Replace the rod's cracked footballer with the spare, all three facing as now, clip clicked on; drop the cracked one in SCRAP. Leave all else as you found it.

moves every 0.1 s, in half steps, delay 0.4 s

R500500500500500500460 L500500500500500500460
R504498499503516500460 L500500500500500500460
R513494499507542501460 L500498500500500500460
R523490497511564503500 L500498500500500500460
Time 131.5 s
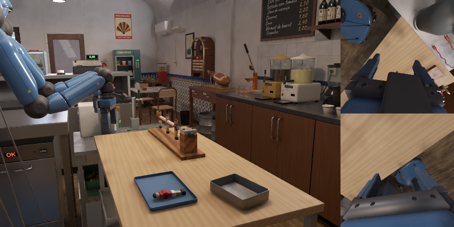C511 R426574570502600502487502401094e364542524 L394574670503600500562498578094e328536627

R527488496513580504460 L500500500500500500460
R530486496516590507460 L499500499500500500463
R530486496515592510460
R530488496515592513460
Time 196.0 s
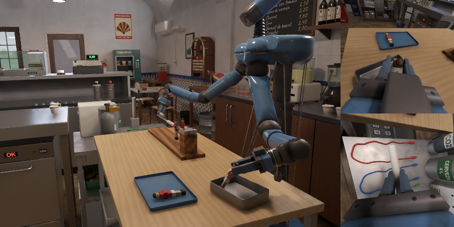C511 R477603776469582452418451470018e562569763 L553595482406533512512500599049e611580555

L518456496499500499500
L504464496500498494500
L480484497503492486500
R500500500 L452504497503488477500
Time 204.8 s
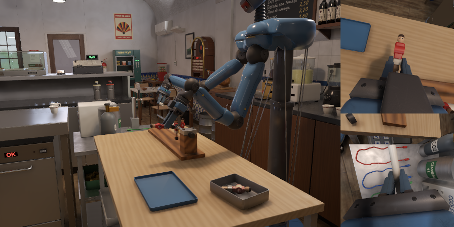C511 R477583776469582452418451470018e562549763 L491576575443580479466500594023e584579609

L492488606500500503500
L492486606500500503500
L491486607500500503500
L491488607500500503500
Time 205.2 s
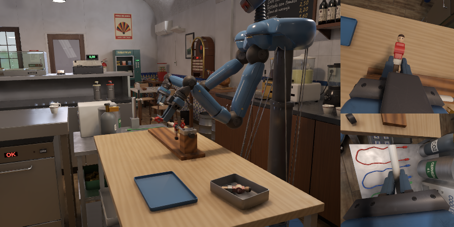C511 R477583776469582452418451470018e562549763 L489573599441578479466500594023e583580617

L492488606500502503500
L492486606500502503500
L489486606500500503500
L491486607500500503500
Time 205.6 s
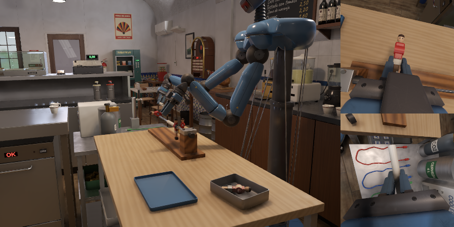C511 R477583776469582452418451470018e562549763 L487571623440577478465500594023e580578626

L492486606
L492486606500500503500
L492486606499500504500
L492488606
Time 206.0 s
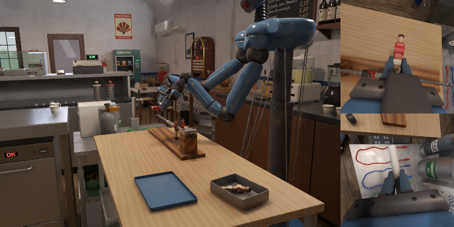C511 R477583776469582452418451470018e562549763 L485568647438575477466500594023e576575637

L492490606500502503500
L492494606500502503500
L491504605499500504500
L492518603
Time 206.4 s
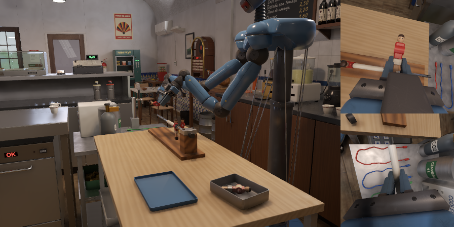C511 R477583776469582452418451470018e562549763 L483565671437574476465500594023e572569649

L492538598500502503500
L492554589501502504500
L494568576500502506500
L497580565
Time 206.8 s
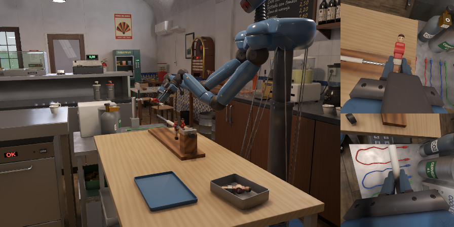C511 R477583776469582452418451470018e562549763 L481565695435572475465501594023e569560662

L497580548
L498570527501500501500
L507548499
L511524477
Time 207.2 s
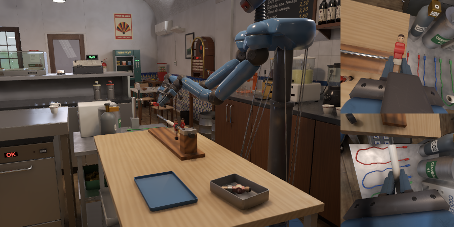C511 R477583776469582452418451470018e562549763 L479578714433570475466500594023e570554670

L507510479500500500500
hold
hold
hold
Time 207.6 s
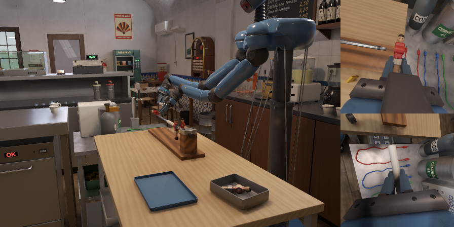C511 R477583776469582452418451470018e562549763 L480591718432569475466500594023e571556670

hold
hold
hold
hold
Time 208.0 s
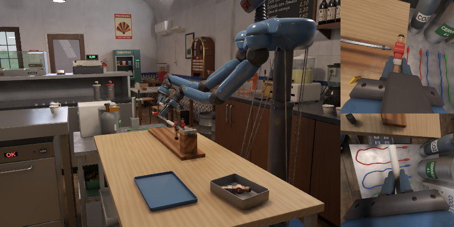C511 R477583776469582452418451470018e562549763 L481592716432569475466500594023e571556669

hold
hold
hold
L503502494
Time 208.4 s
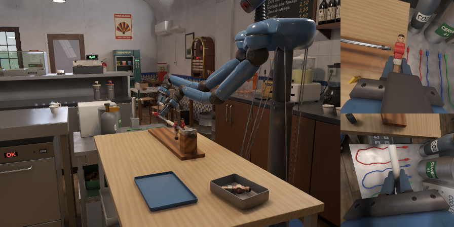C511 R477583776469582452418451470018e562549763 L481592716432569475466500594023e571556669

L504504487
L507502479
L512500472
L514500463
L516500456499498501500
L516498453
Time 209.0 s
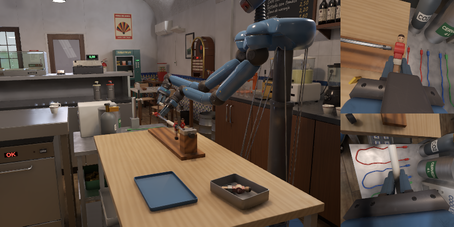C511 R477583776469582452418451470018e562549763 L481592714432569475466500594023e573559667

L513498459
L509500477500500500500
hold
hold
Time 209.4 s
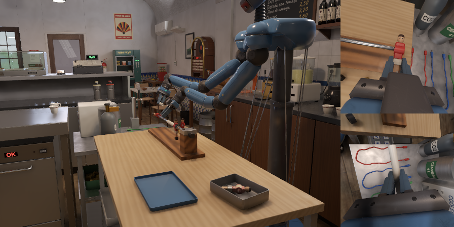C511 R477583776469582452418451470018e562549763 L484593706432569475465500594023e577566660

L500498500
hold
L501500499500500500521
hold
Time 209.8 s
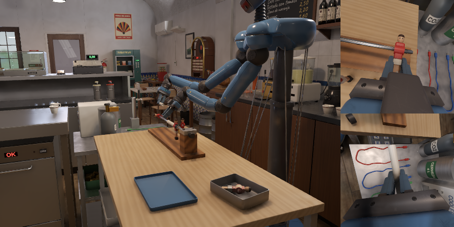C511 R477583776469582452418451470018e562549763 L486593702432569475465500594023e578568658

hold
hold
hold
L500498500
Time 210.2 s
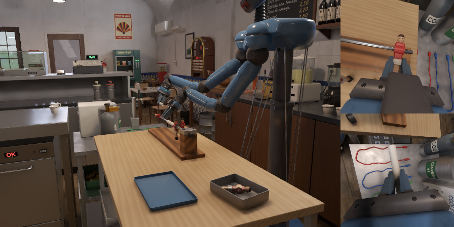C511 R477583776469582452418451470018e562549763 L486593701432569475465500594023e578568658

hold
hold
R500500494 L503496500
R496504476 L518482507
R489508452 L537466512
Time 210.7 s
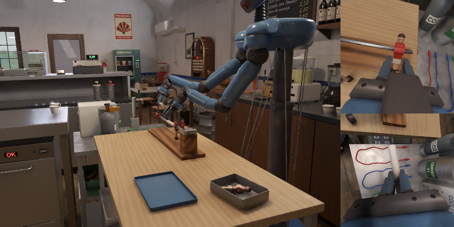C511 R477583776469582452418451470018e562549763 L486593702432569475465500594044e578568658

R483512429 L551458503500504500500
R481514415 L558458488500508500500
R479516408 L562470464500516497500
R477516408 L564482440500526497500
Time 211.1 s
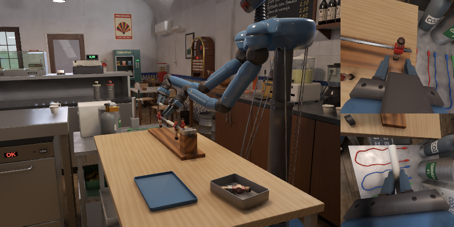C511 R475584770469582452418452470018e562551760 L490589703432569475465500594044e580568659

R477518408 L564488428500528497500
R478516409 L564492425500528500500
R485514416 L563500424500530500500
R492510426 L563506427500530500500
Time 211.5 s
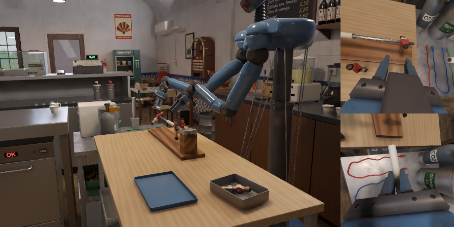C511 R471588751469582452418452470018e562555750 L503582696430570484478500598044e589576649

R500504443 L561514431499528501500
R507502459 L556522437499526501500
R507500479497500500500 L543522452500520503500
L528518469500512503500
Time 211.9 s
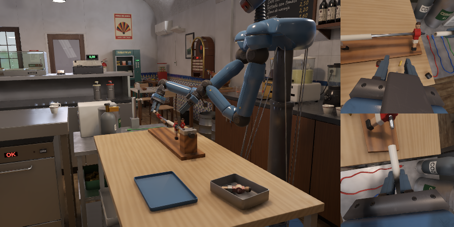C511 R467591732469582453418452470018e561558741 L518581680429570501501499600044e604584629

L513512485500506500500
L504504496
R499500501 L500500500
hold
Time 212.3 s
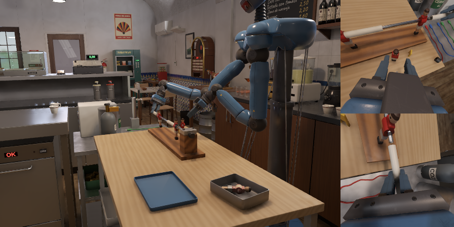C511 R468591726469582452418451470018e563560739 L527586669428569512516500599044e619585613

hold
hold
hold
hold
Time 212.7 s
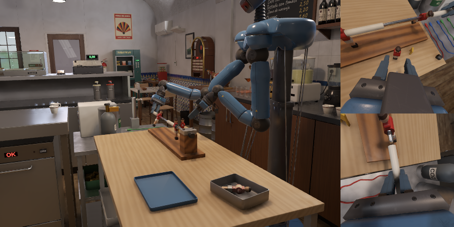C511 R468592727469582452418451470018e563560739 L528586668429569513517500598044e620585612

hold
hold
hold
hold
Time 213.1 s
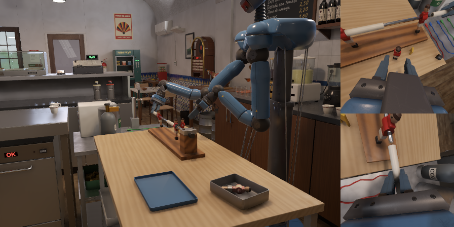C511 R468591727469582452418451470018e563560739 L528586668429569513517500598044e620585612

hold
R501500496 L486514503
R503500492503502500500 L472528505499500501500
R506500483 L466534505
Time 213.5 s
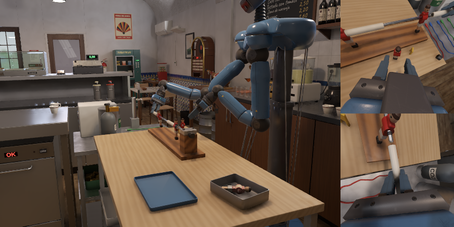C511 R468591727469582452418451470018e563560739 L528586668429569513517500598044e620585612

R509500475 L467532504
R513500462 L472526505
R517500452 L477520506
R522500442 L487512501
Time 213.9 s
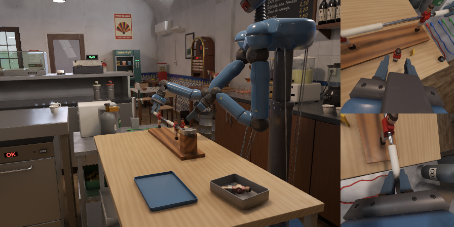C511 R469592725469582453418452470018e564561737 L523591669428569512517501599044e619585614

R524498434
R527500425
R529500418
R530498417
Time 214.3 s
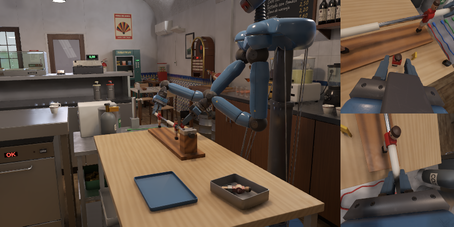C511 R472592715468583453418452470018e567565733 L518596670428569512517500599044e617585615

R530498417
R527500425
R523498435
R519500451
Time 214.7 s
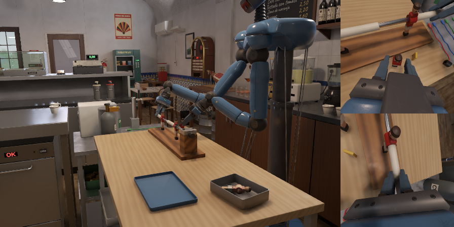C511 R479592697469583453418452470018e573569725 L518596670428569512517500599044e617585615

R513500465
R507500482
hold
hold
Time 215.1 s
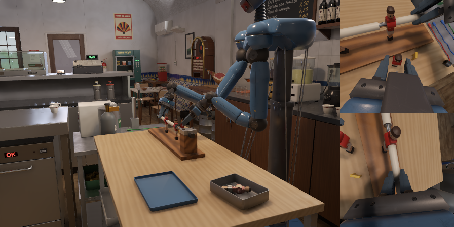C511 R484592683468582453418452470018e577571719 L518596670428569512517500599044e617585615

hold
R500498500
hold
R500498500
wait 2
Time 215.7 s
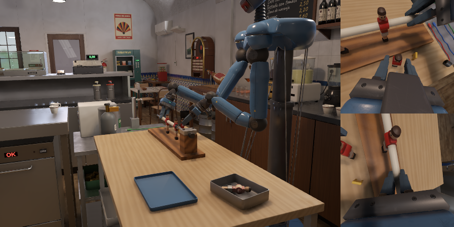C511 R485592680469583453418452470018e577572719 L518596670428569512517500598044e617585615

R500498500499500501532 L500500500500500500460
L500500500500500500460
R500498500500500500500 L501500499500500500460
L501500499500500500464
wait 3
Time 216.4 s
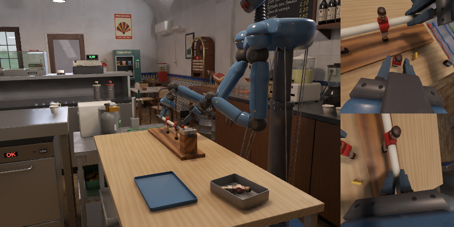C511 R485591680468582453418451470024e577572719 L518596670428569512517500598026e617585615

hold
R504488507
R513468518
R517454534 L501486501
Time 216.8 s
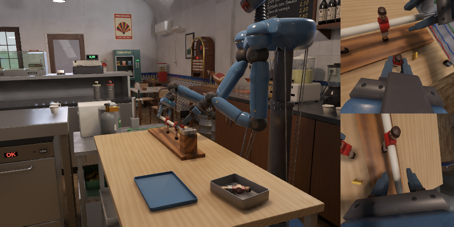C511 R485591680468582453418451470050e577572719 L518596670428569512517500598025e617585615

R515450552 L501464501
R507460569 L499446513500496500500
R492480586 L497436528500492500500
R484494597 L490436547500486497500
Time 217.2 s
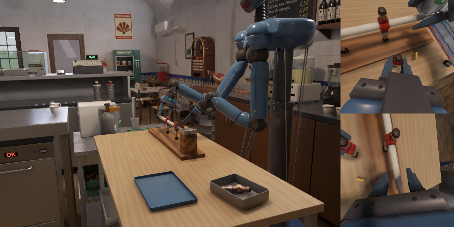C511 R487585684468582453418451470050e577572720 L518595670428569512517500599025e617585615

R482500602 L476442563500482497500
R481502603 L460456573499480499500
R481500600 L447474575500482500500
R482498599 L439488575500482500500
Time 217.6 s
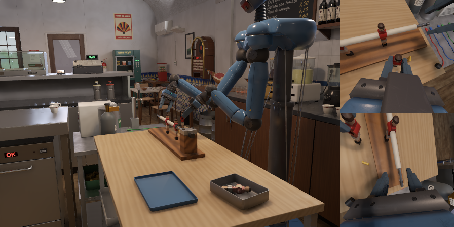C511 R486580703468582453418451470050e574570728 L517582676428569508511500599025e607585624

R482498599 L437494573500482500500
R482500599 L434496573501484501500
R482500599 L434498573501484501500
R481498597 L433502572501484501500
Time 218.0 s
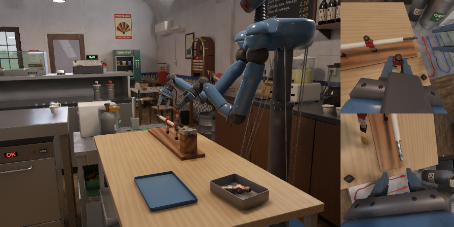C511 R482580725469582452418451470050e571567737 L506576692429570497496501600025e592579644

R481498595 L432508570501482501500
R485500579 L432520559501482501500
R491500559 L435538542501484501500
R494498537 L443548522501486501500
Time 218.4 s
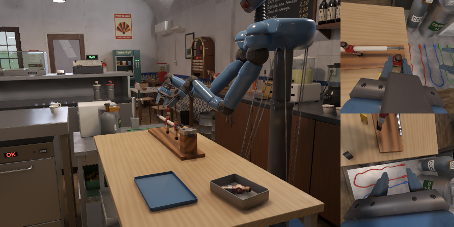C511 R478580748469582452418451470050e566560748 L491575708429570487482501598025e579567660

L460544505501490501500
R500498500 L477534489500494500500
L497520472500496500500
L507506470
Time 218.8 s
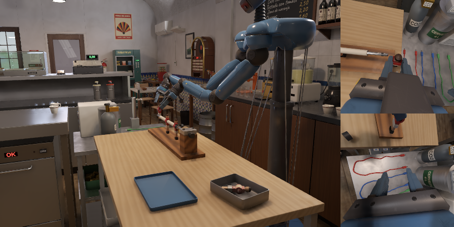C511 R475580762469582452418451470050e563554756 L477582719431569477469500595025e569553671

L506502483
hold
hold
hold
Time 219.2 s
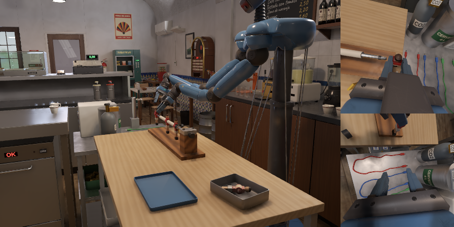C511 R475580762469582453418451470050e563554756 L475587714432569475466500594025e568554669

hold
hold
hold
L503498497
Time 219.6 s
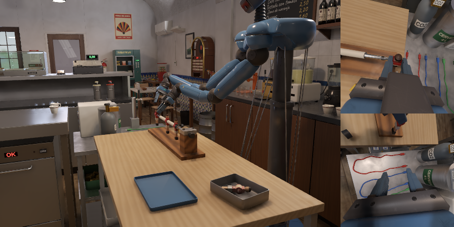C511 R475580762469582453418451470050e563554756 L475587714432569475466500594025e568554669

L506500492499498501500
L506500483
L509498475
L513500465
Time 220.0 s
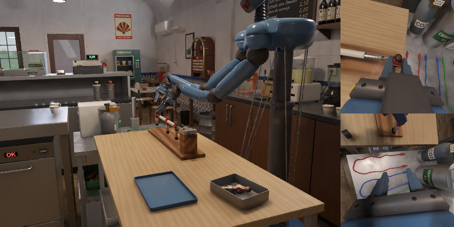C511 R475580762469582453418451470050e563554756 L475587714432569475466500594025e568554669

L517500458
L519498453
L520498452
L519498456
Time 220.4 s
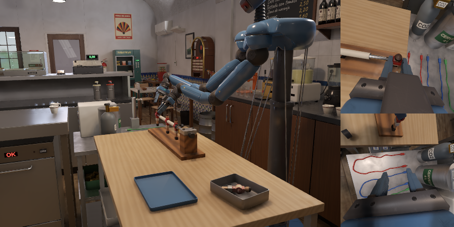C511 R475580762469582453418451470050e563554756 L477587708431568474465500594025e571559665

L514500463
L510498479
hold
hold
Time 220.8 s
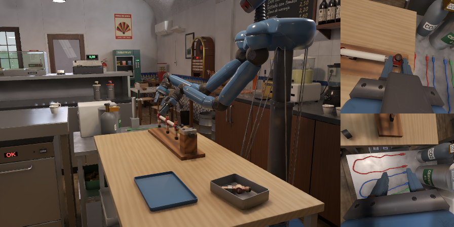C511 R475580762469582453418452470050e563554756 L481587698432568474465500594025e575566658

hold
R501498499500500500494 L501500501500500500515
hold
hold
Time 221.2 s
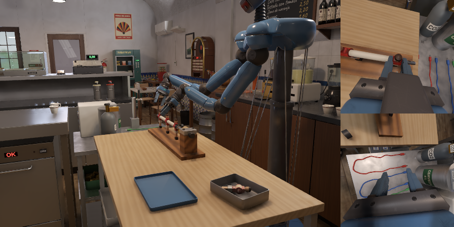C511 R475580762469582453418451470050e563554756 L482587695432568474465501594025e576568656

R501500501
hold
R500500500
R507504496499504499500 L511488503
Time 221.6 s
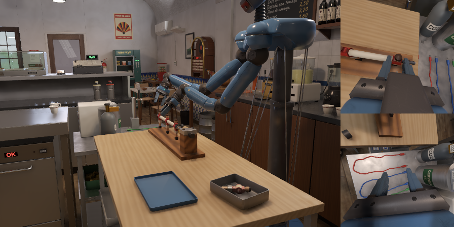C511 R475580762469582453418452470044e563554756 L482587695431568474465501594040e576568656

R521510487496512493500 L530468510
R537516480494520489500 L548464512500504500500
R548520475493528484500 L559474509501508499500
R553524471492530483500 L564498499500516497500
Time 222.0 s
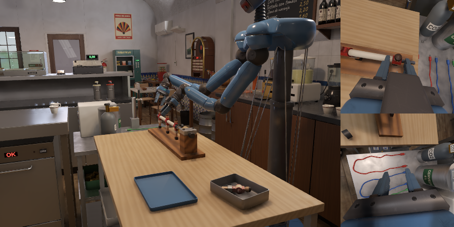C511 R476580761468582453417452471044e563555755 L483586696432568474465501594040e577568656

R551526469492530483500 L567528488500528497500
R550526471493530482500 L568548478501534499500
R551526472493530484500 L568556475501536499500
R553526471493532484500 L568556475500536500500
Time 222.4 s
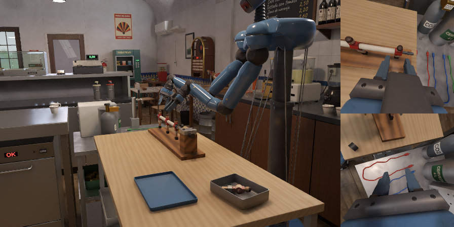C511 R485585756468583455409460491044e572564751 L495581698431569479472501596040e583572654

R553526471492532483500 L567554476500536500500
R551526472492530483500 L560546481501530501500
R551526472492530486500 L544536485500522503500
R551526472492532486500 L526524492499514501500
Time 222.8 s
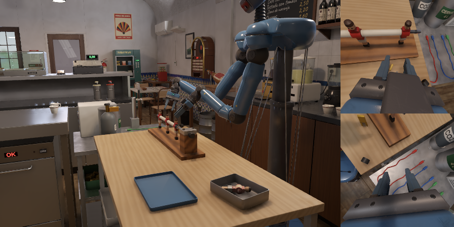C511 R497591750468585458405472516044e582573744 L510593692428569499499500600040e599582636

R550528473493532484500 L510510496500506500500
R550528473493530484500 L501502499
R548526475492530486500
R543520478492526489500
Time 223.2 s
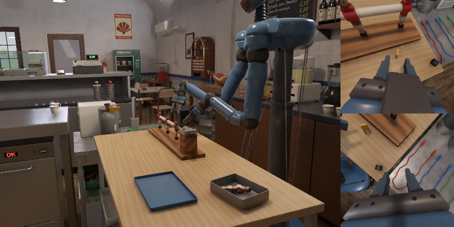C511 R508597744468586460410485540044e594579738 L520601689428569512517500599040e610585623

R533516482494520491500
R520510489497512494500
hold
hold
